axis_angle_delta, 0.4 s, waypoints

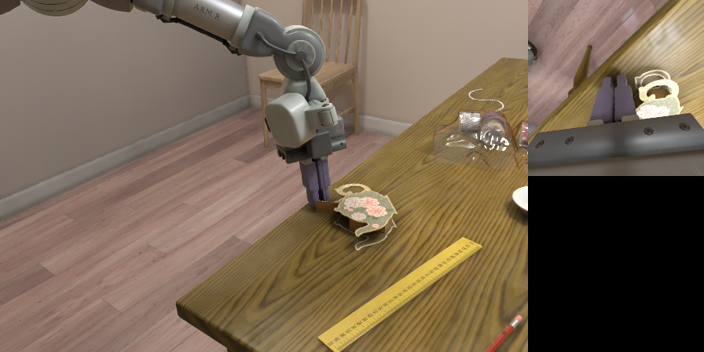R 661 -261 20, 3 -13 -99, 96 -28 6, 6. Camera 261 -762 391, 46 76 -46, 83 -55 -8

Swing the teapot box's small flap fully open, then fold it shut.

position: 0.4 0.0 -0.1; rotation: 0.11 0.08 -0.99 5.6; gripper: 0.0
